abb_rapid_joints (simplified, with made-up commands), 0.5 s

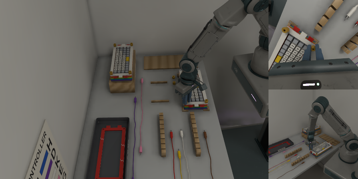R joints -36 38 -32 127 45 27 24, 450 58 59, -1 0 -100, 84 55 -1, 13. Torso joints 553. Base. Camera 740 929 980, -5 -73 -68, -99 12 -7
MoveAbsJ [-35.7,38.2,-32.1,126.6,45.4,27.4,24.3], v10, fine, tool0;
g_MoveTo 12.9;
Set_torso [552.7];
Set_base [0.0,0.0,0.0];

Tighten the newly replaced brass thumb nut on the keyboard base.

MoveAbsJ [-46.6,43.8,-45.9,126.6,59.3,34.6,75.6], v150, fine, tool0;
g_MoveTo 0.0;
Set_base [-0.1,0.0,0.0];
